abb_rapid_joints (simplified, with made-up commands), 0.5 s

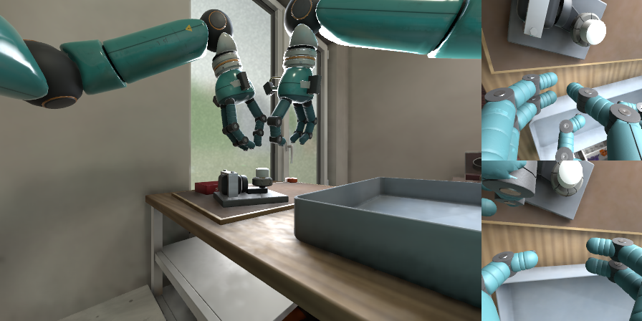R joints 126 48 -57 93 85 -102 110, 578 -36 146, 25 8 -97, 77 -63 15, 47, tips 0 -33 130, 12 32 131, -12 32 131. L joints 119 53 -48 93 -88 96 20, 573 45 153, 15 -30 -94, 64 -70 33, 10, tips 0 14 146, 12 -13 147, -12 -13 147. Torso joints 252. Base. Head 8 0. Camera 173 13 112, 99 14 0, 14 -99 0
T_ROB_R: MoveAbsJ [125.8,48.0,-56.9,93.0,84.8,-101.6,110.1], v10, fine, tool0;
T_ROB_R: g_MoveTo 47.3;
T_ROB_R: Set_thumb [0.0,-32.6,129.8];
T_ROB_R: Set_index [11.5,31.8,131.0];
T_ROB_R: Set_middle [-11.5,31.8,131.0];
T_ROB_L: MoveAbsJ [118.9,53.0,-48.1,93.5,-88.0,96.2,19.7], v10, fine, tool0;
T_ROB_L: g_MoveTo 9.9;
T_ROB_L: Set_thumb [0.0,14.1,145.6];
T_ROB_L: Set_index [11.5,-12.9,146.7];
T_ROB_L: Set_middle [-11.5,-12.9,146.7];
Set_torso [252.2];
Set_base [0.0,0.0,0.0];
Set_head [8.0,0.1];

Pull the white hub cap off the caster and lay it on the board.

T_ROB_R: MoveAbsJ [125.8,48.1,-56.9,93.1,84.8,-101.6,110.1], v30, fine, tool0;
T_ROB_R: Set_thumb [0.0,-32.7,129.7];
T_ROB_R: Set_index [11.5,31.7,131.1];
T_ROB_R: Set_middle [-11.5,31.7,131.1];
T_ROB_L: MoveAbsJ [119.0,52.9,-48.1,93.5,-88.0,96.2,19.8], v30, fine, tool0;
T_ROB_L: Set_thumb [0.0,14.4,145.7];
T_ROB_L: Set_index [11.5,-12.9,147.0];
T_ROB_L: Set_middle [-11.5,-12.9,147.0];
Set_base [5.4,11.2,-0.1];
